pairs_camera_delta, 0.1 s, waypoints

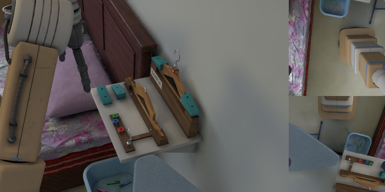R -181 -64 935, -4 76 65, -55 -56 62, 126, tips 0 -74 146, 0 74 147. L -317 -189 1135, -4 76 65, 55 56 -62, 126, tips 0 75 146, 0 -74 147. Base. Camera 1108, 4 -75 -65

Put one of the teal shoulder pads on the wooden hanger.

R: position x=+0 y=+0 z=+1 rotation rx=+0.1 ry=+0.0 rz=+0.0 | L: position x=-1 y=+0 z=+0 rotation rx=+0.1 ry=+0.0 rz=+0.0 | base forward=-3 left=+6 turn_left=-1.8
